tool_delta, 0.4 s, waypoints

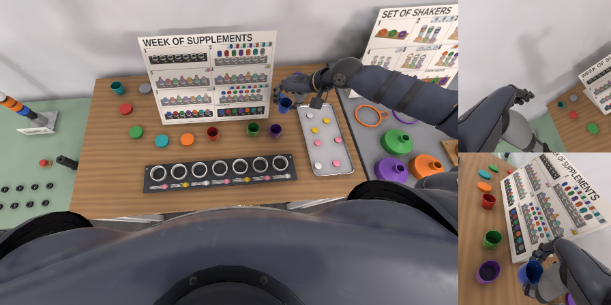R 197 569 407, 0 100 1, -81 0 59, 37, tips 15 20 124, 24 71 125, 6 72 125, -10 43 56, -22 42 51. L -432 156 320, 0 100 0, 10 0 -99, 96, tips 15 12 123, 21 -106 124, 4 -106 125, -13 -107 122, -28 -104 102. Base. Head -6 69. Camera 675, 0 93 36, 100 0 0

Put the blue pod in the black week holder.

R648573504500501475485t501514498i499493498m500493498r500501500l500500500 L499499500 B500500500 E500500
